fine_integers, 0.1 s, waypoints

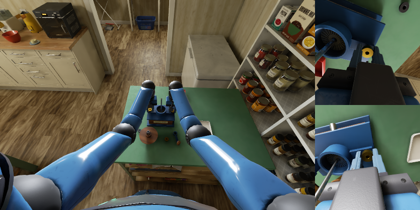R 648 -66 113, 0 0 -100, -1 -100 0, 26. L 647 90 110, 0 0 -100, -17 99 0, 27. Base. Camera 105 5 864, 61 4 -79, 6 -100 0
64820,-6551,11257,31375,-196,-5,2638,64703,9036,11035,-2603,31280,18,2677,0,0,0

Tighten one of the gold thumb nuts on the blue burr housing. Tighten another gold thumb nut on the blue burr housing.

65031,-6602,11219,31378,892,137,3250,64726,9014,11123,-3761,31206,17,3477,11,-14,-2
